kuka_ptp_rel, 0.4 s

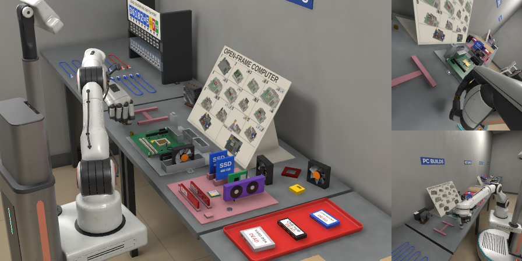R joints -65 43 60 -72 134 92, 403 492 827, 0 0 -100, 22 -97 0, 0, tips 25 52 153, 26 81 156, 9 62 91, -14 58 81, -31 59 73. Torso joints 326. Base. Camera -632 -1629 1888, 50 76 -42, 83 -55 0

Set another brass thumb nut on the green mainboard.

PTP_REL {A1 2.00, A2 -15.53, A3 19.60, A4 1.94, A5 -6.32, A6 2.30}
SET_middle({middle_x 0.0, middle_y 1.0, middle_z -0.4})
SET_ring({ring_x -0.4, ring_y 1.3, ring_z -0.3})
